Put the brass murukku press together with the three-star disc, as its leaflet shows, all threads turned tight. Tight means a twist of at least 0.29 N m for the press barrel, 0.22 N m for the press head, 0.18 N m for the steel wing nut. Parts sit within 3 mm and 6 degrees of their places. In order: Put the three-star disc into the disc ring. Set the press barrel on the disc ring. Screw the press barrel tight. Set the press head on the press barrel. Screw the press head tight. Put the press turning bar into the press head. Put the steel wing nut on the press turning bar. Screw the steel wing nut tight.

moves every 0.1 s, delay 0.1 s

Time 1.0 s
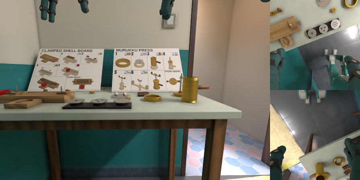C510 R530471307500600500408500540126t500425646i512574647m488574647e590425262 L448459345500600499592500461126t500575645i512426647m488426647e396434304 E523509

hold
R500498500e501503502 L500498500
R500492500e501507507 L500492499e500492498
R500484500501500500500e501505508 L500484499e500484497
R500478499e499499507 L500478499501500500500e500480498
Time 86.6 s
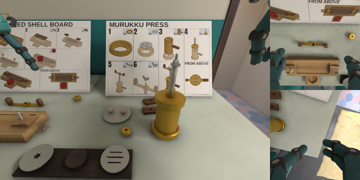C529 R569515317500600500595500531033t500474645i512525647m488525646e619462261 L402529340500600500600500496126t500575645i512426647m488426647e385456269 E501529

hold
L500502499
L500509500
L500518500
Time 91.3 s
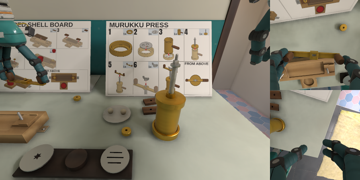C529 R569515317500600499595500531033t500474645i512525647m488525646e619462261 L417534335499600499597501478120t500570646i512432647m488432647e386457270 E501529

L552477487500515500500
L552477487499515500500
L552477487499516500500e521488513
L553477487500516499500e524487514
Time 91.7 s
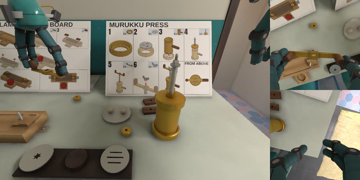C529 R569515317500600500595500531033t500474645i512525647m488525646e619462261 L440524330499600500590501455120t500570646i512432647m488432647e392452275 E501529

L553477487500516499500
L552478488500515500500
L553477487499515500500
L552477487499515500500
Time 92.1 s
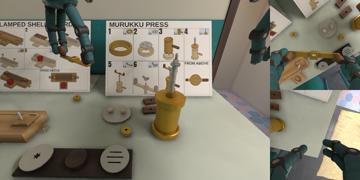C529 R569515317500600499595500531033t500474645i512525647m488525646e619462261 L463514324500600500576500435120t500570646i512432647m488432647e404447281 E501529

L552478488500516500500
L553479487500516500500
L552482487500515500500e542489507
L550484488500514500500
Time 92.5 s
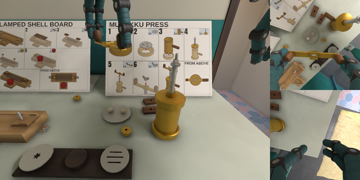C529 R569515317500600499595500531033t500474645i512525647m488525646e619462261 L486504319499600499558500419120t500570646i512432647m488432647e421443286 E501529

L540489490500511500500
L530494493500509499500
L522495495500507499500
L520496495500506500500
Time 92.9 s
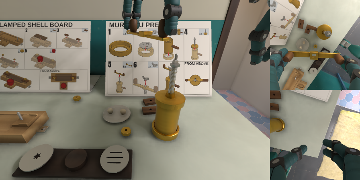C529 R569515317500600499595500531033t500474645i512525647m488525646e618462261 L505499315500600499543500410120t500570646i512432647m488432647e436441288 E501529

L526497494501507500500
L533499493501509500500
L525506494500507500500
L511512497
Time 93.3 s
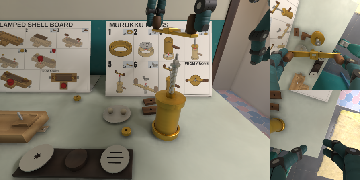C529 R569515317500600500595500531033t500474645i512525647m488525646e619462261 L516498312499600500532500405120t500570646i512432647m488432647e447441287 E501529

L502509500
R499500500
L500500500
hold
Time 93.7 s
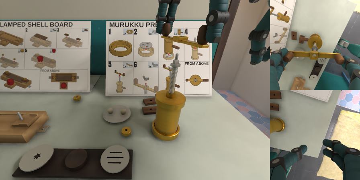C529 R569515317500600500595500531033t500474645i512525647m488525646e619462261 L519501311500600500530500405120t500570646i512432647m488432647e450443288 E501529

L500501500
L499505499500501500500
L498509498500502500500
L498510498500502500500
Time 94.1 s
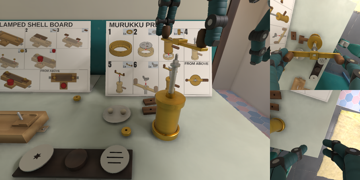C529 R569515317500600500595500531033t500474645i512525647m488525646e619462261 L519503311500600499529500404120t500570646i512432647m488432647e449444288 E501529

L499509499
L500506499
L500502499
hold
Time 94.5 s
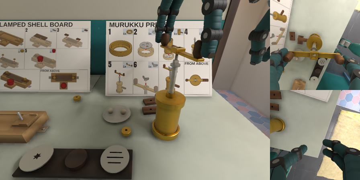C529 R569515317500600499595500531033t500474645i512525647m488525646e618462261 L519506310500600500528500404120t500570646i512432647m488432647e448445288 E501529

hold
L500500501
L499501501
L499503501
L500503500
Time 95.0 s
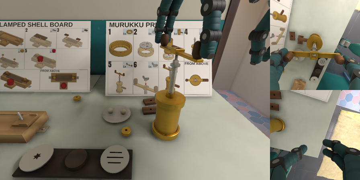C529 R569515317500600500595500531033t500474645i512525647m488525646e618462261 L519507311500600500528500404120t500570646i512432647m488432647e448446288 E501529

L500504500
L500504500
L500504500
L500504500
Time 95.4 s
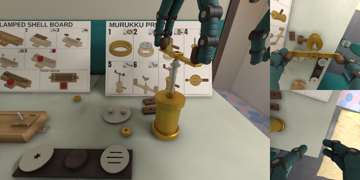C529 R569515317500600500595500531033t500474645i512525647m488525646e618462261 L519509311499600499528500404120t500570646i512432647m488432647e448447289 E501529

L500504500
L500504500
L500504500
L500505500
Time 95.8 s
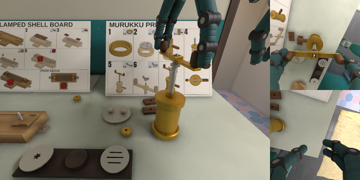C529 R569515317500600500595500531033t500474645i512525647m488525646e618462261 L519511311500600500528500404120t500570646i512432647m488432647e448448289 E501529

L500504500
L500504500
L500503500
L500500500
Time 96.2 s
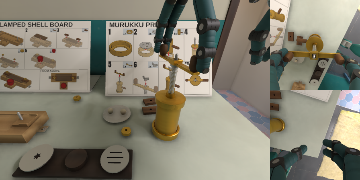C529 R569515317500600500595500531033t500474645i512525647m488525646e618462261 L519512311500600500528500404121t500570646i512432647m488432647e448449289 E501529

hold
L500500500
hold
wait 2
L500500500500498500500
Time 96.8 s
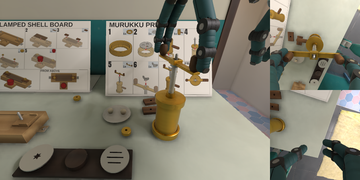C529 R569515317500600499595500531033t500474645i512525647m488525646e618462261 L519512311500600499528500404121t500569646i512432647m488432647e448449289 E501529

L500500500500496500500
hold
hold
Lt500493502i500507502m500506502
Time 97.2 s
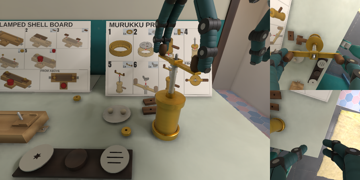C529 R569515317500600500595500531033t500474645i512525647m488525646e618462261 L519512311500600499531500405121t500570646i512432647m488432647e448448289 E501529

Lt500498501i500502501m500502501
Lt500501500i500499500m500499500
Lt500502500i500498500m500498500
Lt500503500i500497500m500496500
Li500497500
hold
Lt500501500i500499500
Li500499500
Lm500499500
